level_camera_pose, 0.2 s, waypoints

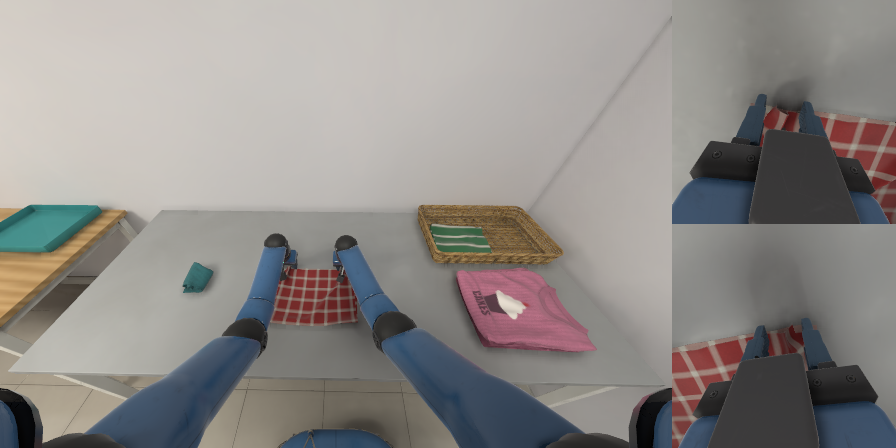R 38 774 584, 2 95 32, 100 0 -5, 46. L -201 775 595, 1 94 33, 100 0 -5, 46. Base. Head 0 42. Camera 1601, 0 67 74, 100 0 0
R510693396502595532600500495046 L450694399501594533600500495046 B500500500 E500500

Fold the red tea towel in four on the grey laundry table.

R511693396502595532600500495046 L449694399501594533600500495046 E500501
